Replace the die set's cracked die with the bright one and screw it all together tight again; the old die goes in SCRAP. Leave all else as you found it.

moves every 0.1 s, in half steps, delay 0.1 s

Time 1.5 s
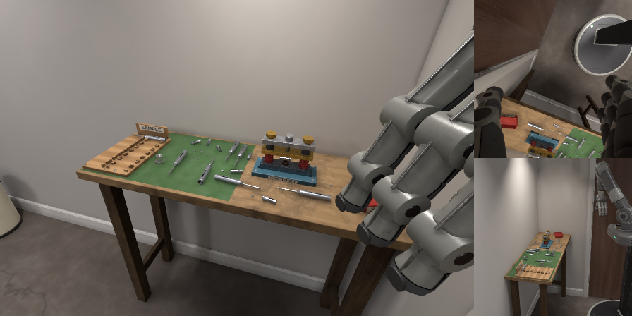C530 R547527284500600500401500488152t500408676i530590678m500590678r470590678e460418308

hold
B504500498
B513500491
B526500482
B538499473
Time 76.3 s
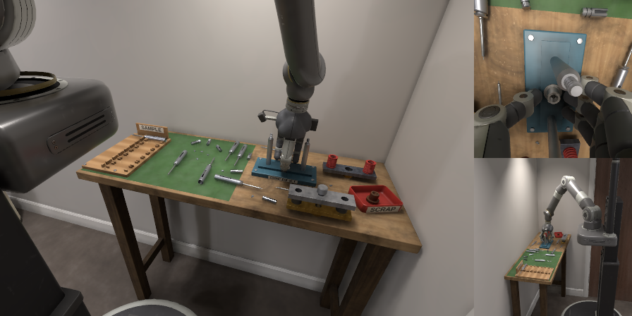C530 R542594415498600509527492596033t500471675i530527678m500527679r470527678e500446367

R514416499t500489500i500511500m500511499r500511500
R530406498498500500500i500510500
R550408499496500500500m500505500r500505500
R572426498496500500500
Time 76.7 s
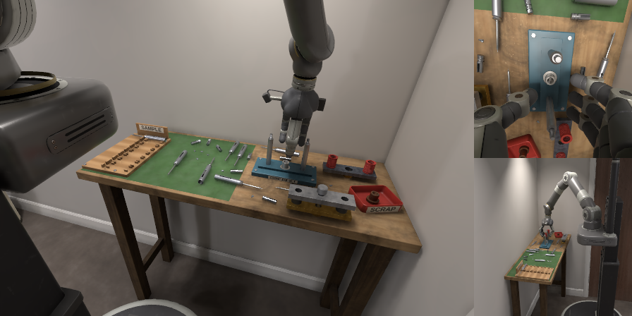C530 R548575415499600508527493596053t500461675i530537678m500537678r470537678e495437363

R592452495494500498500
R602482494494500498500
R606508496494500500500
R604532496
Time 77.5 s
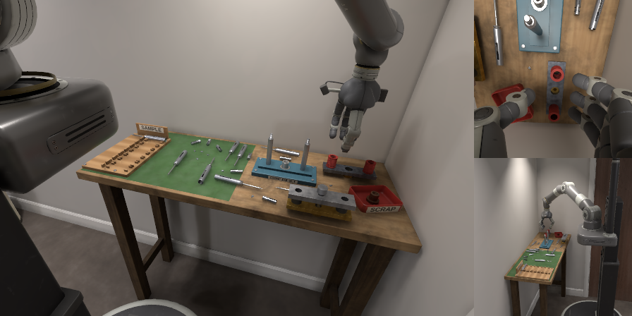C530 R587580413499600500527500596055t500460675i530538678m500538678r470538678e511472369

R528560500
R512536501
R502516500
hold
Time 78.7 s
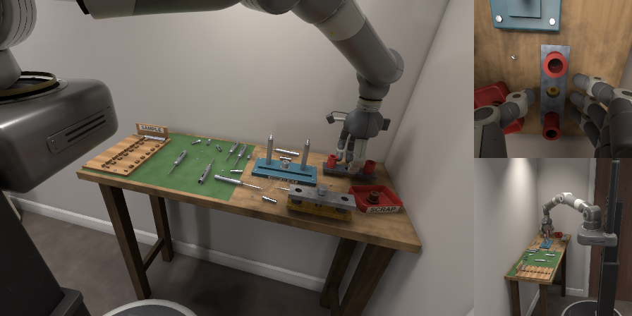C530 R592599412500600500528500596055t500460675i530538678m500538678r470538678e513487371

R500512500t500511500i500488500m500488500r500488500
R500506500m500489500r500489500
Rt500501500i500499500m500499500r500499500
Rt500502499i500501499m500500499r500500499
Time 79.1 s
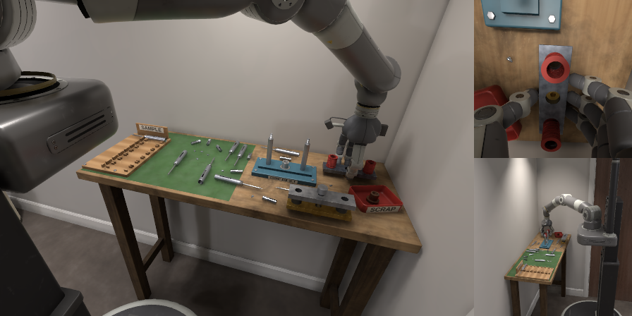C530 R593601413501600500528500596041t500466676i530530678m500530678r470530678e513489371

Rt500506498i500499499m500499499r500498499
Rt500508498i500496499m500497499
R500500500t500508498i500495499m500495499r500495499
Ri500495499
Rm500495499r500494499
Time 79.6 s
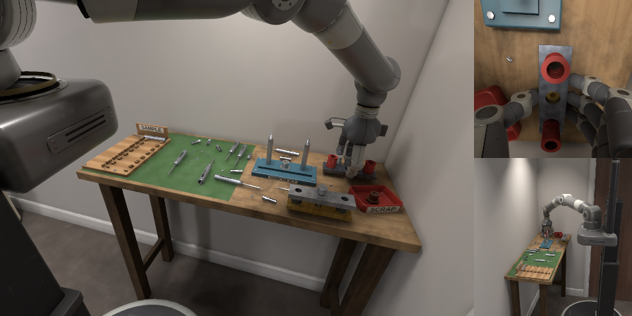C530 R593601412501600500528500596039t500468675i530530678m500530678r470530678e513489371

Rt500508498r500495499
Rt500511498i500494499m500494499r500493499
R500496500t500520494i500489497m500489497r500489497
R500494500t500527491i500486496m500485496r500485496
R500488500i500485496
R500478500t500527490i500484496m500484496r500484496
R500462500
R500448500
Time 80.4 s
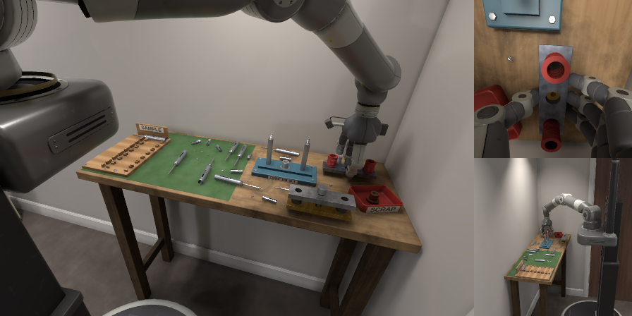C530 R592598412500600500528500596038t500469675i530530678m500530678r470530678e513486370

R492424500
R482408501e491418486
R464400502e481400485
R446406503
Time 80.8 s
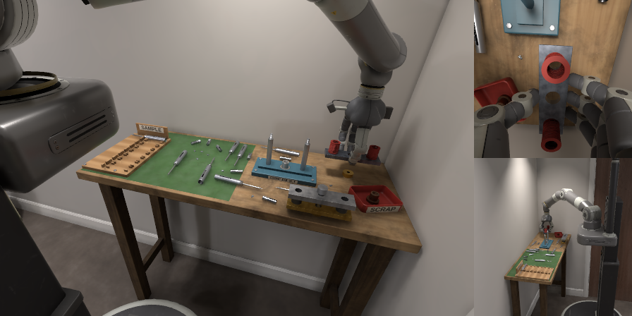C530 R588580413501600500528500596038t500469675i530530678m500530678r470530678e511468368

R428414506
R414428505
R404444503
R400458506
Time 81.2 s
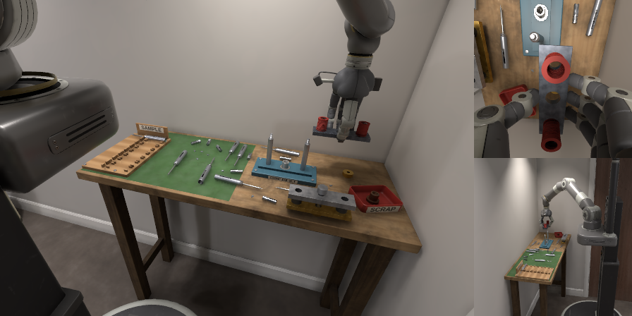C530 R574567414501600500528499596038t500469675i530530678m500530678r470530678e500445366

R394472508
R394486506
R404504505
R424518504
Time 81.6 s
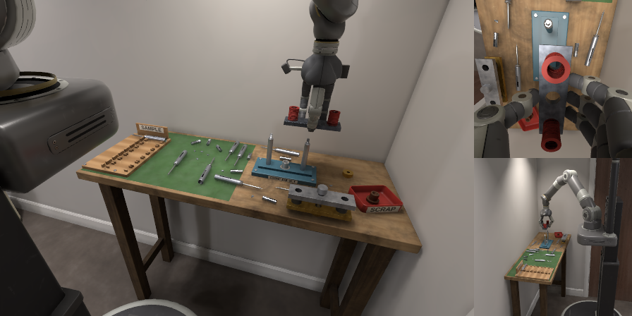C530 R549563415501600500528499596038t500469675i530530678m500530678r470530678e489432366

R454526503
R478524501
R492512500
hold
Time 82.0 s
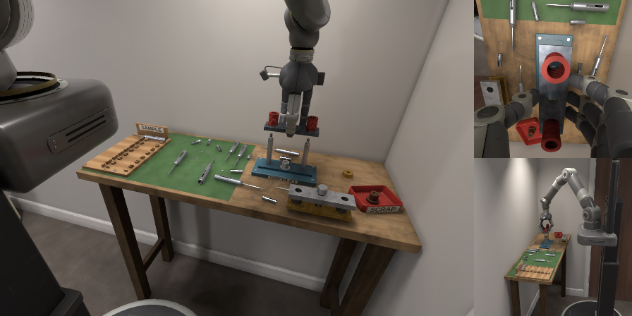C530 R542568416501600500528500596038t500469675i530530678m500530678r470530678e488432367

hold
hold
R500504498
R500514498500498500500
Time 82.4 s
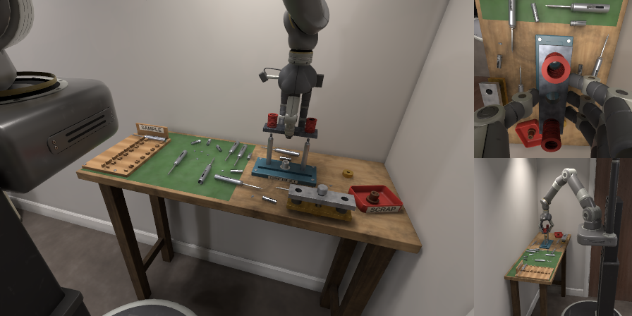C530 R542569416501600500528500596038t500469675i530530678m500530678r470530678e488432367

R500522498
R500524500
R500526500
R500526500
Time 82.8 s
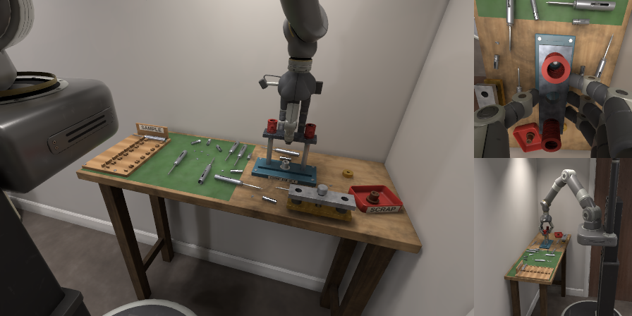C530 R542576415500600500527500596038t500469675i530530678m500530678r470530678e491436369

R500528498
R498534498
R500544500
R500554500
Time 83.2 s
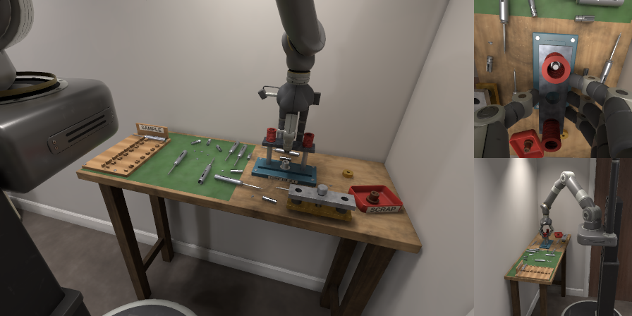C530 R542584415500600500527500596038t500469675i530530678m500530678r470530678e494441372

R500548498
R498538498
R498526500
R498522500
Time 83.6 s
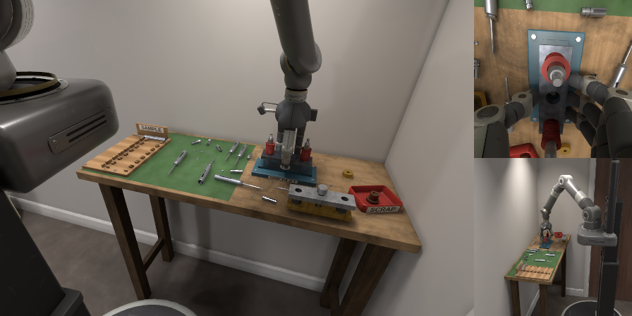C530 R542594415500600500527500596038t500469675i530530678m500530678r470530678e497447374

R500520498
R500516498
R500506500
R498498500
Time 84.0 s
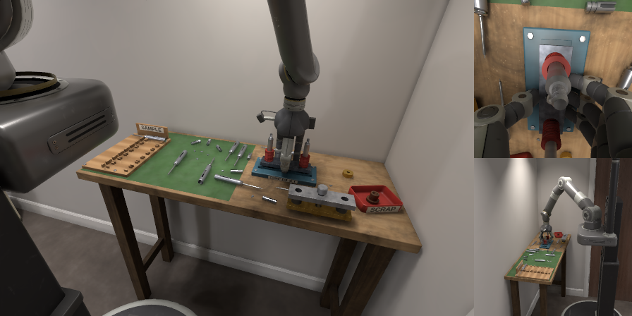C530 R542599415500600500527500596038t500469675i530530678m500530678r470530678e498450375

hold
hold
R500498500t500520494i500488497m500488497r500488497
Rt500507498i500496499m500496499r500496499
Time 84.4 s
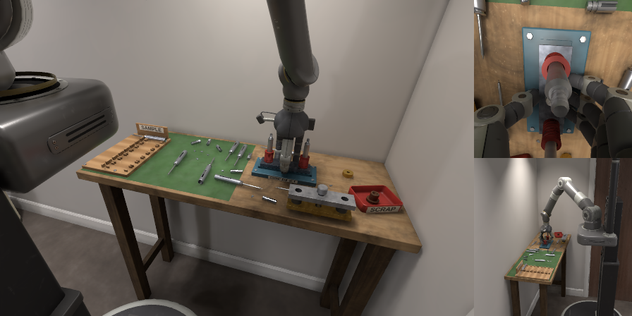C530 R542599415501600500527500596038t500468675i530530678m500530678r470530678e498450375

Rt500499500i500501500m500501500r500501500
Rt500498500i500502500m500502500r500502500
Rt500497500i500503500m500503500r500503500
Rt500497500i500504500m500504500r500504500
Rt500494500i500506500m500506500r500506500
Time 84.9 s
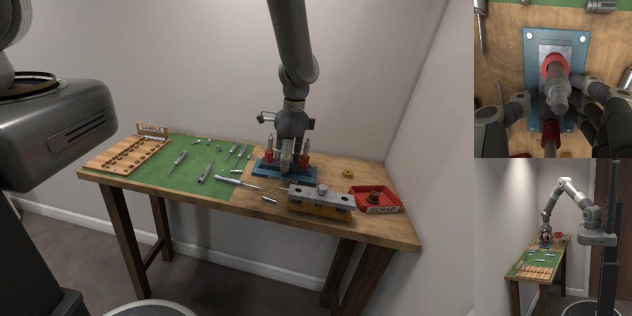C530 R542599415501600500527500596046t500464676i530534678m500534678r470534678e498450375

Rt500495500
hold
hold
hold
hold
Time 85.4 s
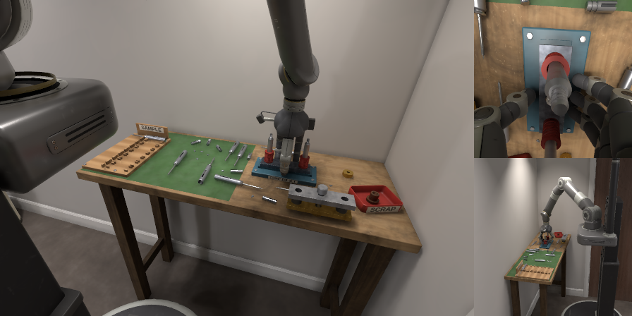C530 R542599415501600500527500596054t500460676i530538678m500538678r470538678e498450375

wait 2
R500496500
R500482500
R500462500
R500436498
R500416498
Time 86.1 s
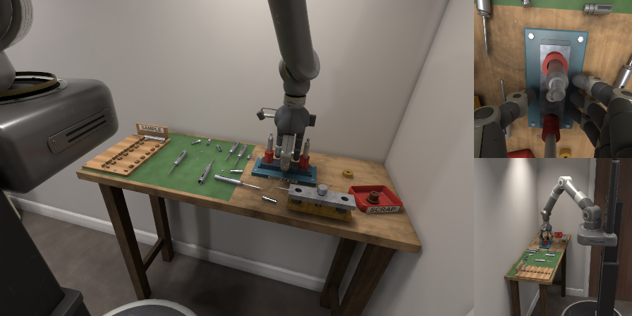C530 R542593415501600500527500596054t500460676i530538678m500538678r470538678e496445373

R502406494
R503406484t500498500i500502500m500502500r500502500e476444459
R510416463500500502500e479450451
R517432443e483456449
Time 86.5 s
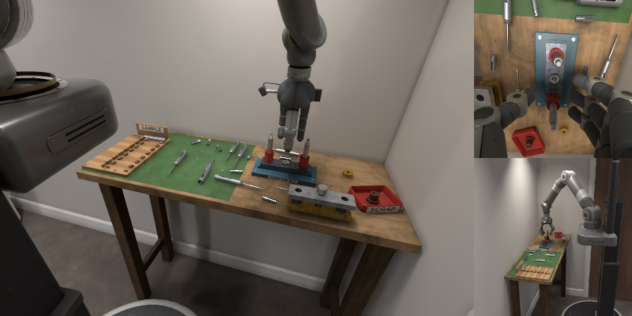C530 R543573413501600500527499596056t500459676i530539678m500539678r470539678e490432365

R524458425
R527484410
R527510406
R527524406
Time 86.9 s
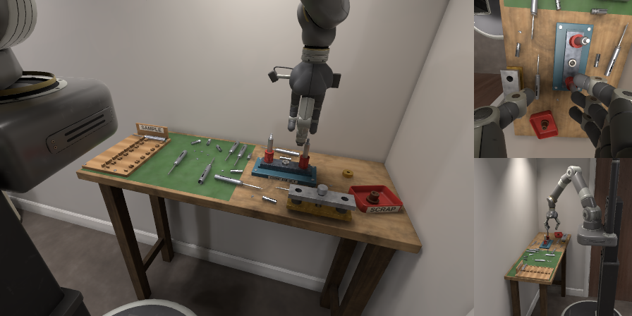C530 R549566393500600501527499596058t500459675i530539678m500540678r470540678e490427354

R525538412
R523548417
R520556427
R517558439
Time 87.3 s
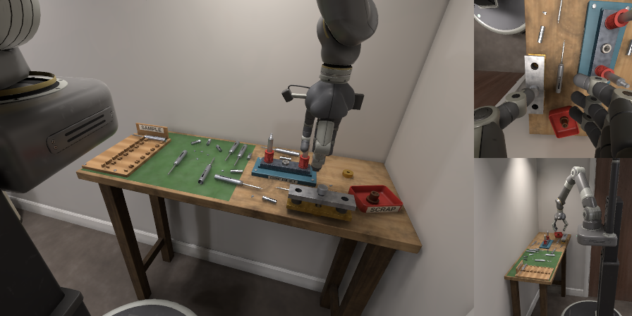C530 R554576375500600500527500596058t500458675i530539678m500540678r470540678e496432346

R512550461
R507538482
R502520494
R498506498
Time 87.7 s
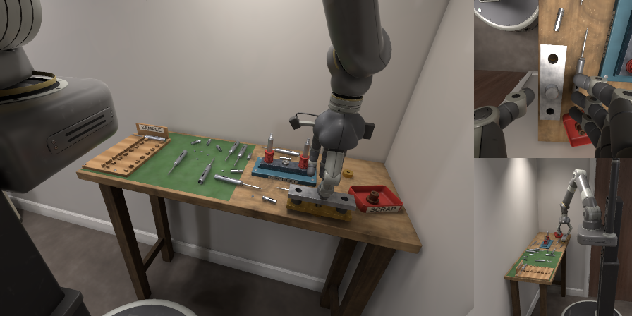C530 R555585369500600500527500596058t500458675i530539678m500540678r470540678e501437344

hold
hold
R498516500
R498536500
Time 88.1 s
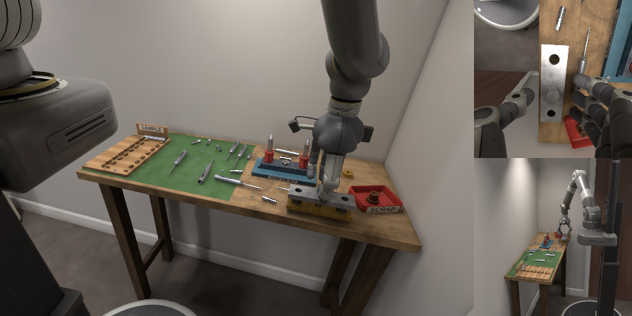C530 R555586369500600500527500596058t500458675i530539678m500540678r470540678e501437345

R498556500
R500568500
R500560500
R500542500t500504500i500496500m500496500r500496500
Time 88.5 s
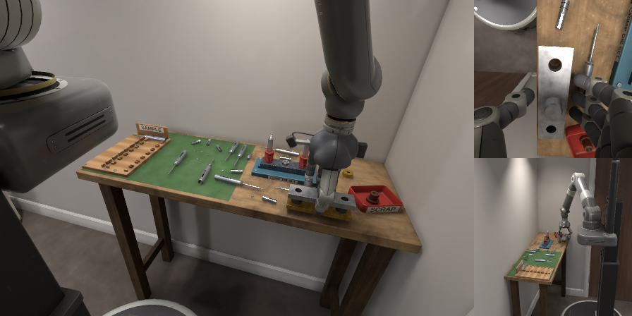C530 R555598369500600500527500596058t500458675i530539678m500540678r470540678e507446347

R500522498t500511500i500488500m500488500r500488500
R500508498t500511500i500488500m500488500r500488500
Rt500501500i500499500m500499500r500499500
Rt500506499i500497499m500497499r500497499
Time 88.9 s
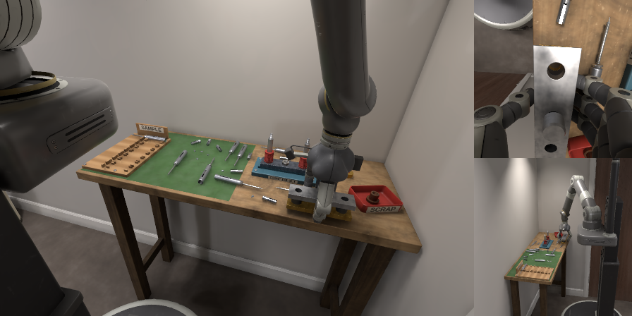C530 R555602369500600500527500596041t500466676i530531679m500531678r470531679e508448347

Rt500517495i500492497m500492497r500492497
Rt500527491i500485496m500486496r500485496
Rt500526490i500485496m500486496
Rt500527490i500484496m500484496r500484496
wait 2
R500484502
